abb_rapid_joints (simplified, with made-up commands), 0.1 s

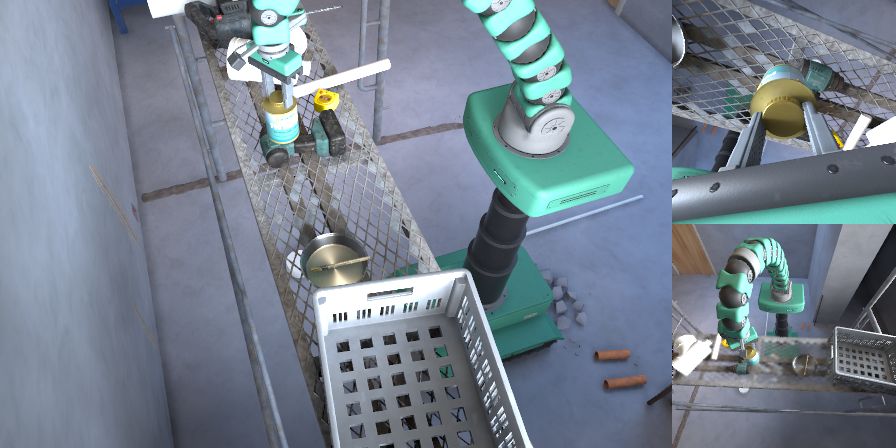R joints 8 13 2 12 -4 31 136, 625 -123 267, 0 -1 -100, 54 -84 1, 42. Torso joints 421. Camera 786 790 1055, -17 -56 -81, -95 32 -2
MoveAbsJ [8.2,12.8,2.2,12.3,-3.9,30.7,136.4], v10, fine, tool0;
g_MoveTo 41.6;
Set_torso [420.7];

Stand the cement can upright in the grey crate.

MoveAbsJ [5.1,11.7,0.9,13.5,-1.9,30.2,134.8], v300, fine, tool0;
g_MoveTo 31.9;
